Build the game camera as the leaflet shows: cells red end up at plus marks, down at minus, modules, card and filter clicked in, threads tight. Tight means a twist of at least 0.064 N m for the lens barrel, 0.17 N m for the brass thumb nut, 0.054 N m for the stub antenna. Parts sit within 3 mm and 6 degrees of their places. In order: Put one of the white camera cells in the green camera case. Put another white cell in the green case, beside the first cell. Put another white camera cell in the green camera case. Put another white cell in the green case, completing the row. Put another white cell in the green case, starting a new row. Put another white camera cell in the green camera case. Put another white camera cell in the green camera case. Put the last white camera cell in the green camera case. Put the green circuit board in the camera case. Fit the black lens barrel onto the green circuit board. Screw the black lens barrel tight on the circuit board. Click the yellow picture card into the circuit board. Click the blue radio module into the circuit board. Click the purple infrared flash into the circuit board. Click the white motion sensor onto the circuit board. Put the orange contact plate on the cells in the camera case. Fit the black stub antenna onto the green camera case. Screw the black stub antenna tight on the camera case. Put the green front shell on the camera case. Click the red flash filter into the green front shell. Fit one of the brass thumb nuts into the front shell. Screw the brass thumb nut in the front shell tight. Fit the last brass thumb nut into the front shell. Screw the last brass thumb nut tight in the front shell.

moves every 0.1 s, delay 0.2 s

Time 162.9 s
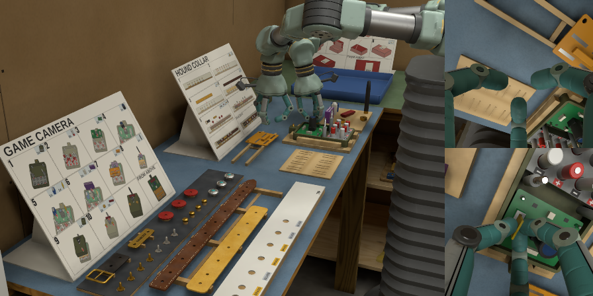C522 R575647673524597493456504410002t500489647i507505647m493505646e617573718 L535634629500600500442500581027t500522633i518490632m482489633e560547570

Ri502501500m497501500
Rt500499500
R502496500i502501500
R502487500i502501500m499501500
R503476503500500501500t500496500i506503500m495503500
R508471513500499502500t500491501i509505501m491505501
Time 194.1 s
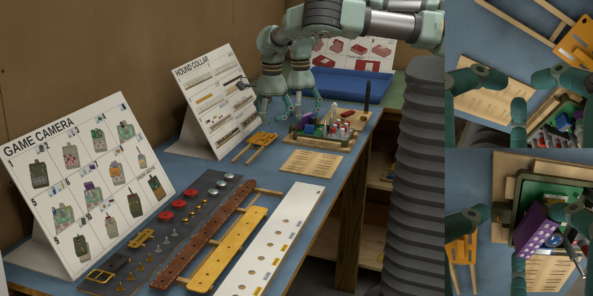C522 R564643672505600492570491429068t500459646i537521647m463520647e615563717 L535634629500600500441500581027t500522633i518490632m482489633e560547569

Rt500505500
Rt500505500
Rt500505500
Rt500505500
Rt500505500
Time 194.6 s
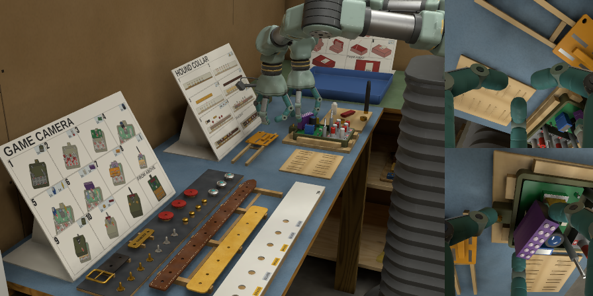C522 R564643672505600492570491429064t500467646i538522647m463521647e615563717 L535634629500600500441500581027t500522633i518490632m482489633e560547569

Rt500505500
Rt500504500
Rt500504500
Rt500504500
Rt500504500
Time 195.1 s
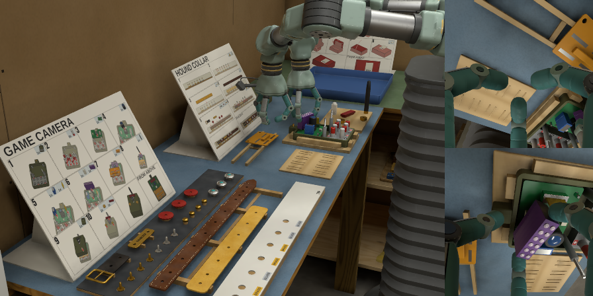C522 R564643672505600492570491429059t500474646i538522647m463521647e615563717 L535634629500600500442500581027t500522633i518490632m482489633e560547569

Rt500504500
Rt500504500
Rt500504500
Rt500504500
Rt500504500
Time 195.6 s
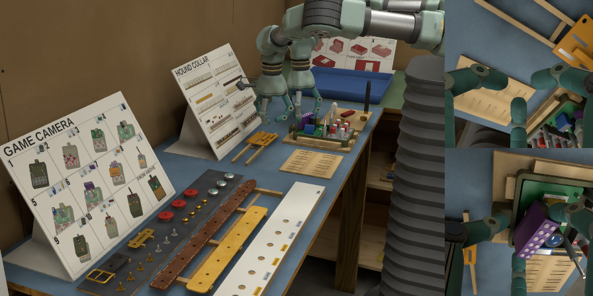C522 R564643672505600492570491429055t500480646i538522647m463521647e615563717 L535634629500600500441500581027t500522633i518490632m482489633e560547569

Rt500504500
Rt500504500
Rt500504500
Rt500504500
Rt500504500
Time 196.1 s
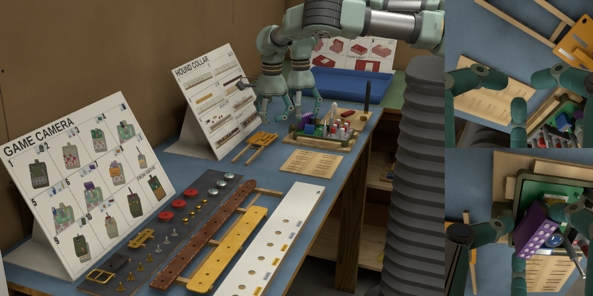C522 R564643672505600492570491429051t500485646i538522647m463521647e615563717 L535634629500600500441500581027t500522633i518490632m482489633e560547569

Rt500504500
Rt500504500
Rt500504500
Rt500501499i497498499m503498499
Rt500507496i487493497m513493497
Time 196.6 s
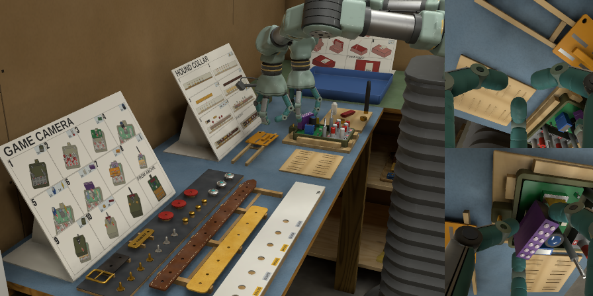C522 R564643672505600492570491429047t500492646i538522647m463521647e615563717 L535634629500600500441500581027t500522633i518490632m482489633e560547569

Rt500513491i477487493m523487493
Rt500518487i470484488m530484488
Rt500513491i471487489
Rt500510493
Rt500509494
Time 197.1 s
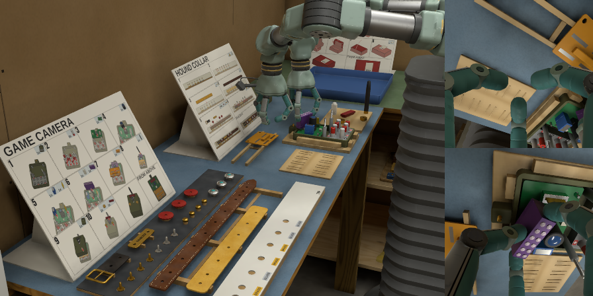C522 R564643672505600492570491429036t500501642i536516646m465516646e615563717 L535634629500600500441500581027t500522633i518490632m482489633e560547569

hold
hold
Rm529490490
Ri471490490
hold
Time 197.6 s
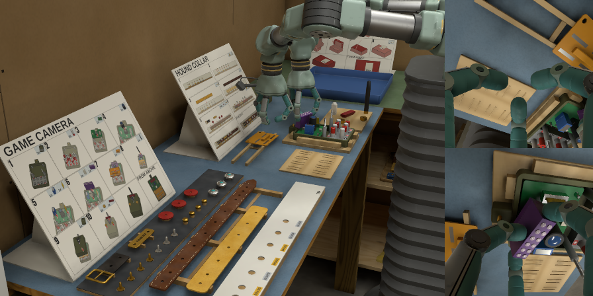C522 R564643672505600492570491429035t500501642i535515645m465515645e615563717 L535634629500600500441500581027t500522633i518490632m482489633e560547569

hold
hold
hold
Rm529491489
hold
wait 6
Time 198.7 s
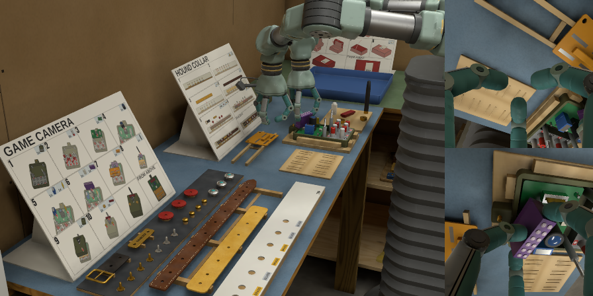C522 R564643672505600492570491429036t500502641i535516645m466515645e615563717 L535634629500600500441500581027t500522633i518490632m482489633e560547569

Ri470490489
Rt500509494
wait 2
Ri470491489m530491489
hold
Rm530492489
R502498500
R502497500499499499500
R501495500499496498500
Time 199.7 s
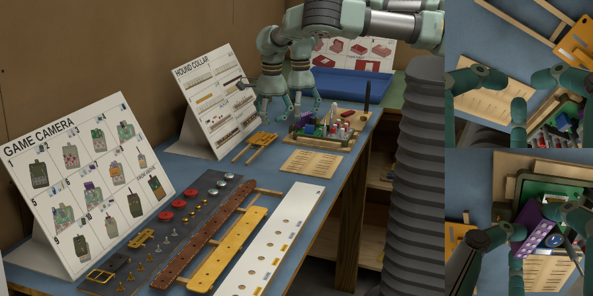C522 R564643672505600492570491429036t500501642i535516645m466515645e615563717 L535634629500600500441500581027t500522633i518490632m482489633e560547569

R500494499498492497500
R499495498497487495500
R499497497496483493500i469491489
R498499496496481492500
R498500496496480491500
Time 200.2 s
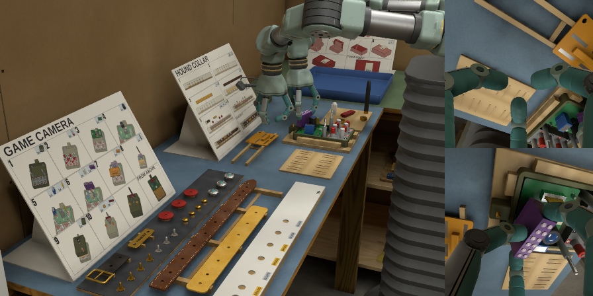C522 R563642671510599490577486437036t500502642i535516645m466516645e614563715 L535634629500600500441500581027t500522633i518490632m482489633e560547569

R499500496496482492500
R500500497497488495500i469492489
hold
R502499501
hold
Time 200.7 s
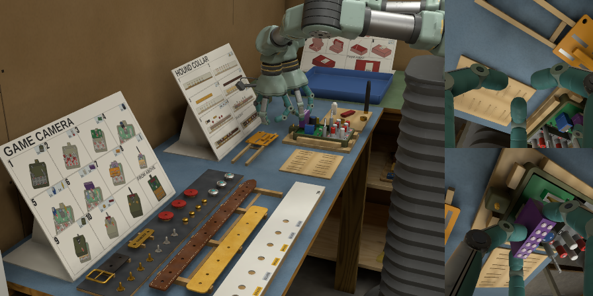C522 R562642669524596489587473459036t500501642i535516645m466515645e610564706 L534635629500600500442500581027t500522633i518490632m482489633e560547569

hold
hold
R502500501500500501500
R502501501500501502500
R502501501
R502501501m531492489
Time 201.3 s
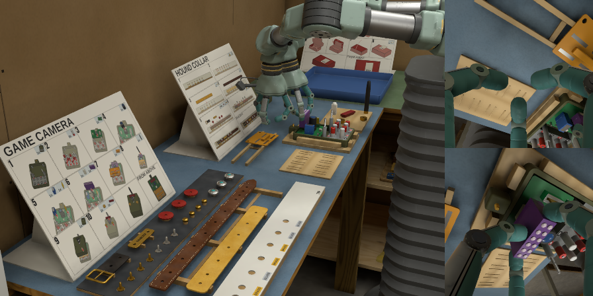C522 R562642670524596489588473460036t500502642i535516645m466515645e610564706 L534634629500600500441500581027t500522633i518490632m482489633e560547569

R502501501
R502501501
R502501501
R502501500
Rt500508495i468491489
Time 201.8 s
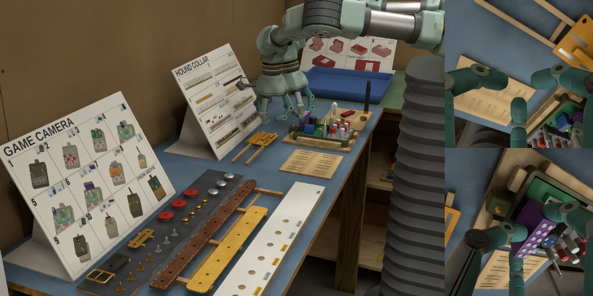C522 R562643670523597489588475459036t500502641i535516646m466516646e610565707 L535634629500600500441500581027t500522633i518490632m482489633e560547569

R502500500
R502500500
R502501500t500508494
Ri468491488
hold
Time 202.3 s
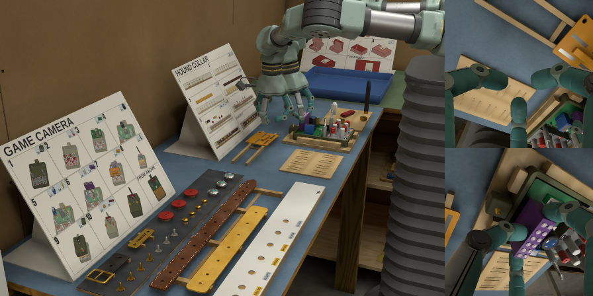C522 R562644670523597489588475459036t500502642i535516646m466516646e610565706 L535634629500600500441500581027t500522633i518490632m482489633e560547569

hold
Rt500507495
R502500500
R502502501
R502504501
R502504501
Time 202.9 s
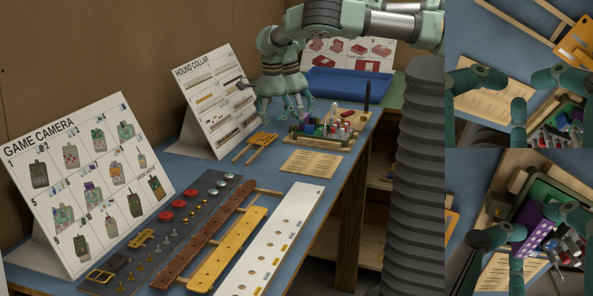C522 R562645670523597489588475459036t500502642i535516646m466516646e610566706 L535634629500600500441500581027t500522633i518490632m482489633e560547569

R502505500
R502506500i468491488
R502508500i468492489
R502509500i469492489
R502509500
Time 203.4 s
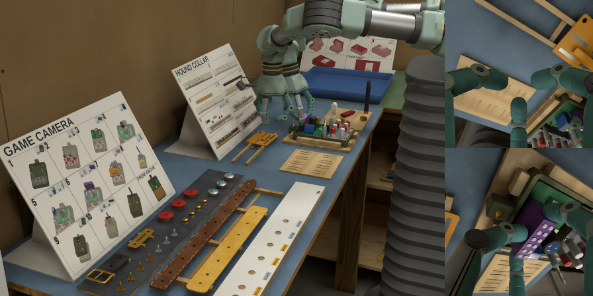C522 R562646670523597488588475459037t500502641i535517645m466516645e610566706 L535634629500600500441500581027t500522633i518490632m482489633e560547569

Rt500508494i472487490m528487490
hold
hold
R503508500
R503508500
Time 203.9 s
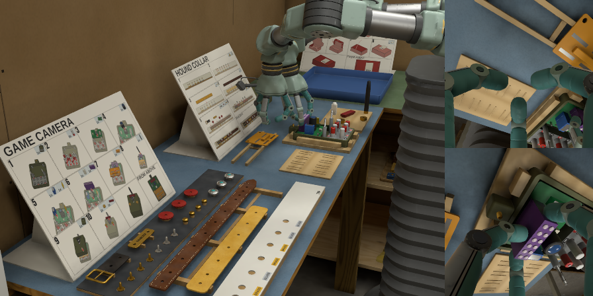C522 R562646670523597488587474459037t500503640i535517645m466516645e610567705 L535634629500600500441500581027t500522633i518490632m482489633e560547570

R503509500
R503510500
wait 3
R504505500
R504502500t500506496i478490494m522491493
Rt500502499i492497499m508497499
R503502500t500500499i500501500m500501500
Rt500498499i502501500m499501500
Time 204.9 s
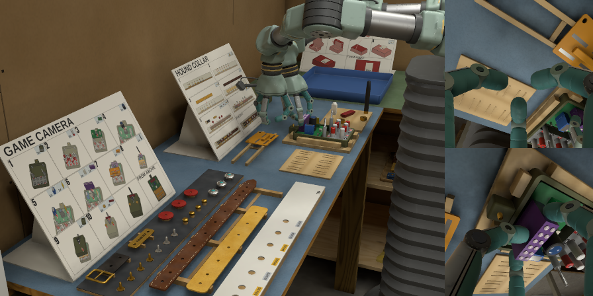C522 R562647670523597488587474459038t500504640i535516645m466516645e610567705 L535634629500600500441500581027t500522633i518490632m482489633e560547570

Rt500496499i502502500m498502500
Rt500495500i503502500m497502500
Rt500478504i510509501m490508501
Rt500462507i516513501m483513501
Rt500463507i515512501
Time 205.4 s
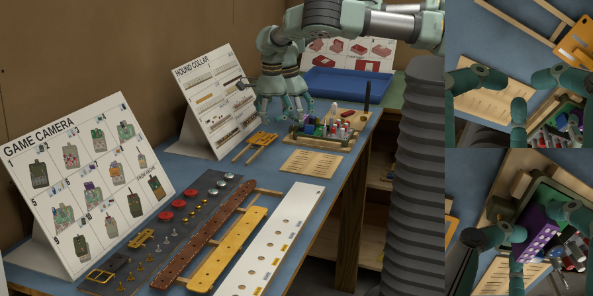C522 R562647670523597489588475459040t500500639i538518645m463517646e610567706 L534634629500600500442500581027t500522633i518490632m482489633e560547569

Rt500473504i508506500m492507500
Rt500477502i500501500m499502500
Ri496498500m503499500
Rt500496500i494497500m505498500
Rt500501501i494497500m506497500
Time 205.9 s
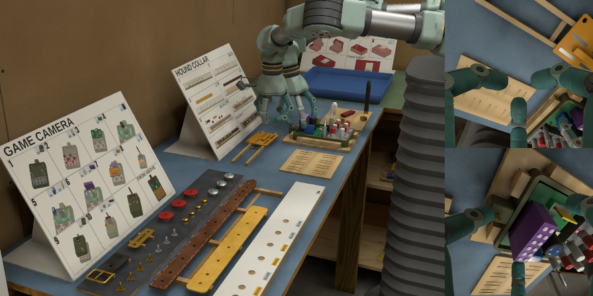C522 R563647670522597489588475459093t500458647i553530647m447530647e610567706 L535634629500600500441500581027t500522633i518490632m482489633e560547569

Ri494497500m507497500
Rt500502500i494497500m506497500
Ri494496500m506497500
Ri494496500m505498500
Rm506498499
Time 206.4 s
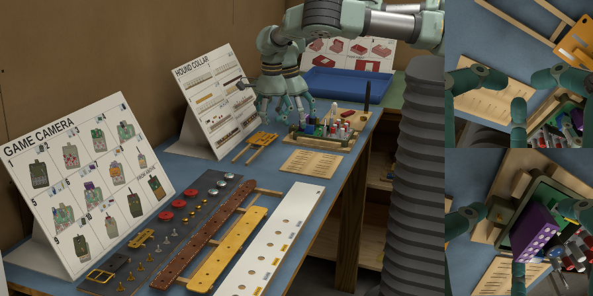C522 R562647670523597489588475459085t500455647i545526647m453526647e610567706 L535634629500600500442500581027t500522633i518490632m482489633e560547569

hold
Ri498499500
Rm501501500
Ri499500500
Rm499502501
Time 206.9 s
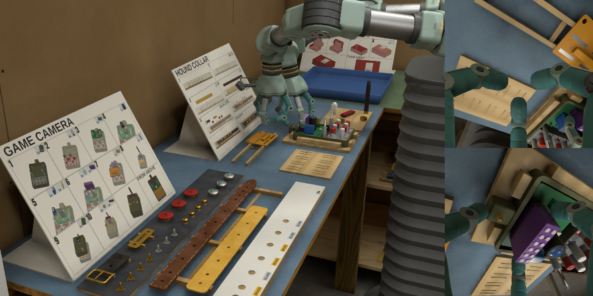C522 R562647670523597489588475459075t500456646i539522647m459523646e610567706 L534634629500600500441500581027t500522633i518490632m482489633e560547569

R502497500
R502487500m499502501
R503476501m498502500
R507469506501503501500
R512471513503507501500t500504500i496498500m504498500
R519480523504513501500t500512500i490494500m510494500
R525490532505517502500i490494500
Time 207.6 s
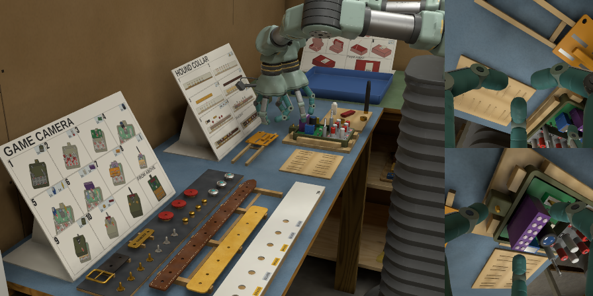C522 R563641670522597489587475458076t500456646i539522647m457525647e611563708 L534634629500600500442500581027t500522633i518490632m482489633e560547569

R530498538506521503500t500512500i489494500m510494500
R533502541507524503500t500512500i489494500m511493500
R534505543507527503500t500505500i494496500m511493500
R535507544507529504500t500505500i495497500m510494500
R535508544507530505500t500502500i497498500m505497500
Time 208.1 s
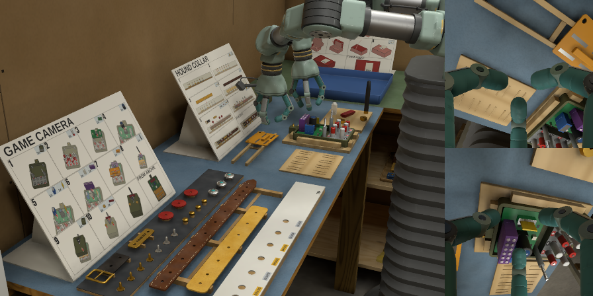C522 R573637684516598492574482435047t500471647i526515647m469518647e621557725 L535634630500600500441500581027t500522633i518490632m482489633e560547569

R535508544506530505500i497498499m503498499
R535508543505529505500t500509497i488493495m511494495
R534508542505527504500t500504499i494497498m507496498
R531507538504523504500t500499501i501501501m500500501
R528506534503519503500
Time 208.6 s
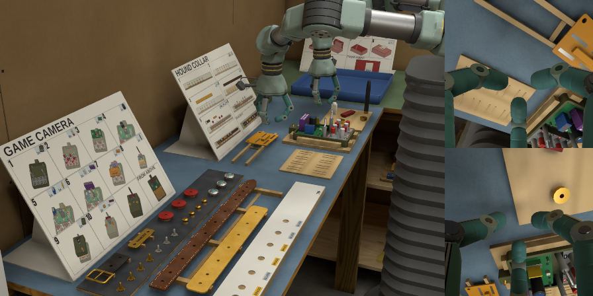C522 R588641704506600496539494408029t500477646i519511646m480512646e639558743 L535634630500600500441500581027t500522633i518490632m482489633e560547569

R523505528502514503500
R518504522502510502500t500499500
R511502513
R506500506
hold
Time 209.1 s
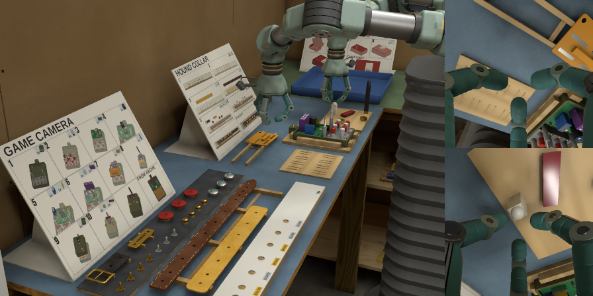C522 R599644718500600500512500401030t500477647i520511647m480511647e656561753 L535634630500600500441500581027t500522633i518490632m482489633e560547569

R501499499500500500500
hold
R501500499
R501509499
R500517498
R500516498500499500500
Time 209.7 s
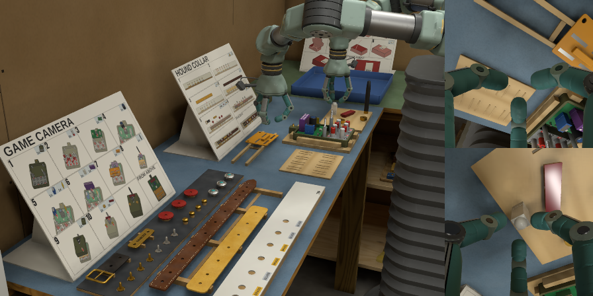C522 R600645720500600500510500400030t500477647i520512647m480512647e657561753 L535634630500600500441500581027t500522633i518490632m482489633e560547569

Rt500504500i496498500m504498500
R501501499t500505500m505497500
Rt500505500i496497500
Rt500505500i496497500m505497500
Rt500505500i496497500m505497500
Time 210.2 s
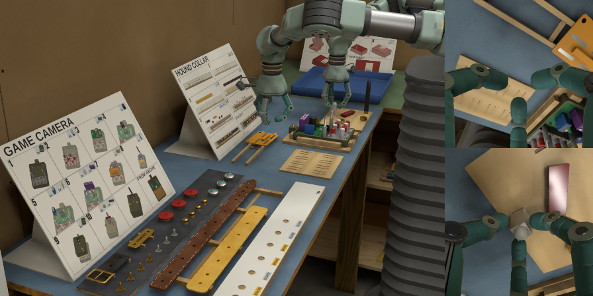C522 R600650720500600500511500401025t500480647i518510647m482510647e656564753 L535634630500600500441500581027t500522633i518490632m482489633e560547569

Rt500501500i499500500m501499500
Rt500506497i492495496m509495495
Rt500512493i484491490m516491489
Rt500517491i479488487m521488486
Rm519488487
Rt500510495i487493493m513491493
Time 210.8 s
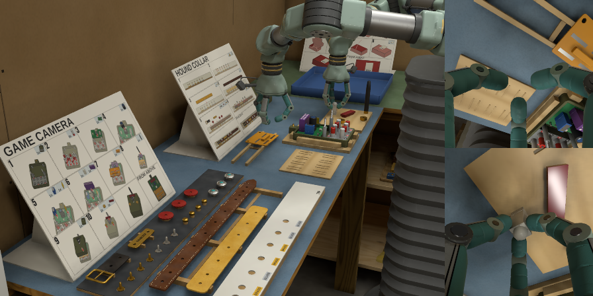C522 R600650720500600500511500401017t500483647i515508647m486508647e657564753 L535634630500600500441500581027t500522633i518490632m482489633e560547569

hold
hold
Rt500511495m513491492
R500497499
R500490498
